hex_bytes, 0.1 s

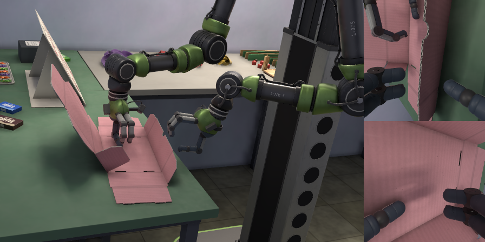R -99 625 1253, 26 76 -60, 32 -65 -69, 45, tips 0 -32 130, 12 30 130, -12 30 130. L 48 579 1222, -80 56 -19, 55 83 13, 45, tips 0 32 130, 12 -31 130, -12 -30 131. Base. Camera 650, 5 38 92, 99 -13 0

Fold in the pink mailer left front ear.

8008008008008008008DC8008008008008008008008008007E08097EF7F59658F9A3B800800800800800800800800800800800800
